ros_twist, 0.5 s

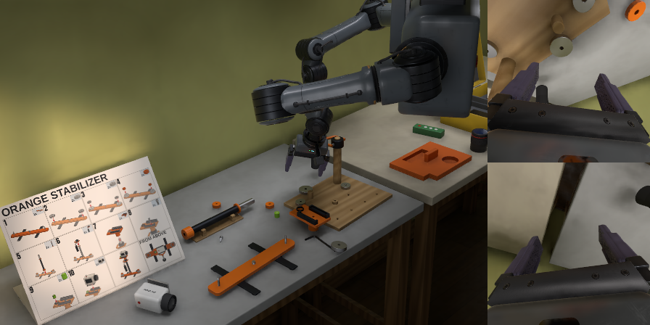R 395 -309 104, 0 0 -100, 0 100 0, 94. L 377 -51 92, 29 -26 -92, 93 28 22, 94. Base. Camera -32 1708 1049, 29 -84 -46, -95 -30 -6

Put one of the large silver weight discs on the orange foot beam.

right_twist: {linear: {x: 0.000, y: 0.000, z: 0.000}, angular: {x: 0.00, y: 0.00, z: 0.00}}
right_gripper: {position: 0.094}
left_twist: {linear: {x: -0.011, y: 0.010, z: -0.025}, angular: {x: 0.49, y: 0.54, z: -0.06}}
left_gripper: {position: 0.058}
cmd_vel: {linear: {x: 0.000, y: 0.000}, angular: {z: 0.000}}
